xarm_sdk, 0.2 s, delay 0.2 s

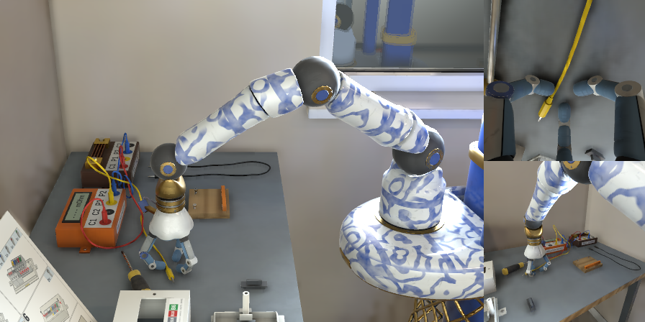R 612 12 -1, 1 0 -100, -100 -4 -1, 29, tips 0 -24 132, 19 11 132, -19 11 132. Base. Camera 757 1198 833, -22 -87 -44, -97 24 1
arm.set_servo_cartesian([611.7, 11.8, -1.0, -179.7, 0.2, -87.8])
arm.set_gripper_position(175)
arm.move_thumb(0.0, -23.5, 132.3)
arm.move_index(19.3, 10.6, 132.1)
arm.move_middle(-19.4, 11.1, 132.2)
base.move(0.0, 0.0, 0.0)

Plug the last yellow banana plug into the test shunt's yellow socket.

arm.set_servo_cartesian([612.3, 27.6, -3.0, -179.7, 0.1, -87.7])
arm.set_gripper_position(194)
arm.move_thumb(0.0, -23.3, 133.3)
arm.move_index(20.7, 13.1, 133.3)
arm.move_middle(-20.5, 13.1, 133.2)
base.move(-0.1, 0.0, 0.0)
